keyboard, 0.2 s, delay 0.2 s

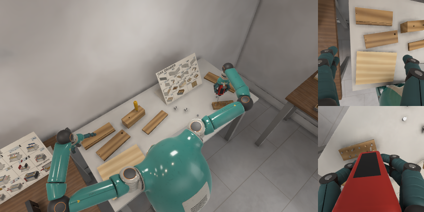R 453 1189 1024, 1 100 -2, -99 1 12, 35, tips 0 -27 145, 12 24 146, -12 26 146. L -457 1072 541, 1 94 35, 79 -22 57, 126, tips 0 75 145, 12 -74 147, -12 -74 147. Base. Camera 1403, -1 80 60, 100 2 0

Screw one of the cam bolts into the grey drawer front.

R> a2 f8 s1 x15
